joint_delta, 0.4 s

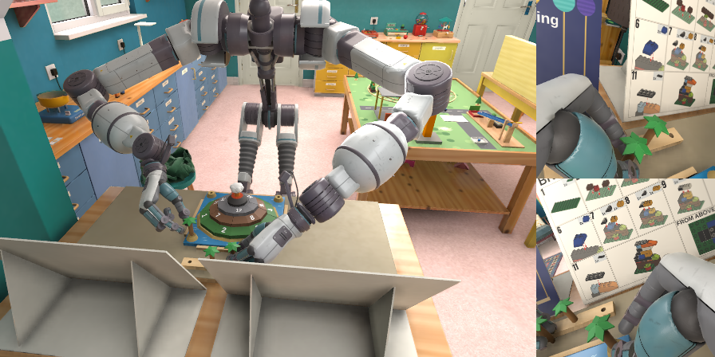R joints 82 60 -75 116 19 -37 124, 740 -134 65, 26 74 -62, 92 -38 -6, 2, tips 21 41 153, 24 74 156, 9 54 92. L joints 111 41 -108 87 128 -13 17, 815 27 44, -20 -74 -65, -98 21 6, 0, tips 22 -43 153, 25 -72 155, 9 -54 83. Torso joints 397. Base. Camera 1430 183 648, -85 -10 -52, -12 99 0

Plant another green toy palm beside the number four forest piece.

R539525489525542493488498t500507500i501491500m500500500 L500500500500500500500501t501495499i501504498m500500501 B500500500
